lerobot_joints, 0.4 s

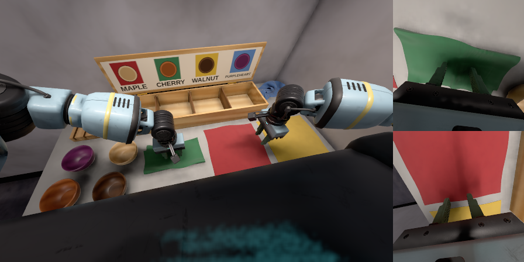R joints 103 71 -103 122 -101 76 -38, 380 -345 75, -1 -1 -100, 100 0 -1, 40. L joints 113 13 -121 103 87 -60 90, 399 38 26, -1 0 -100, 0 100 0, 52. Torso joints 466. Base. Head -12 55. Camera 145 -14 553, 56 -11 -82, -20 -98 0
{"right_j1.pos": 103.0, "right_j2.pos": 71.4, "right_j3.pos": -102.6, "right_j4.pos": 121.5, "right_j5.pos": -101.3, "right_j6.pos": 76.2, "right_j7.pos": -38.1, "right_grip.pos": 36, "left_j1.pos": 112.6, "left_j2.pos": 13.1, "left_j3.pos": -121.2, "left_j4.pos": 103.4, "left_j5.pos": 86.9, "left_j6.pos": -59.5, "left_j7.pos": 90.0, "left_grip.pos": 47, "t1.pos": 466.0, "forward.pos": 0.0, "left.pos": 0.0, "turn_left.pos": 0.0, "pan.pos": -11.5, "tilt.pos": 55.4}

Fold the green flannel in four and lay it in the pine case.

{"right_j1.pos": 103.2, "right_j2.pos": 71.5, "right_j3.pos": -102.4, "right_j4.pos": 121.7, "right_j5.pos": -101.2, "right_j6.pos": 76.4, "right_j7.pos": -38.0, "right_grip.pos": 36, "left_j1.pos": 115.3, "left_j2.pos": 13.4, "left_j3.pos": -121.6, "left_j4.pos": 111.8, "left_j5.pos": 84.8, "left_j6.pos": -59.6, "left_j7.pos": 97.9, "left_grip.pos": 57, "t1.pos": 464.9, "forward.pos": 0.0, "left.pos": -0.1, "turn_left.pos": 0.0, "pan.pos": -11.5, "tilt.pos": 55.4}
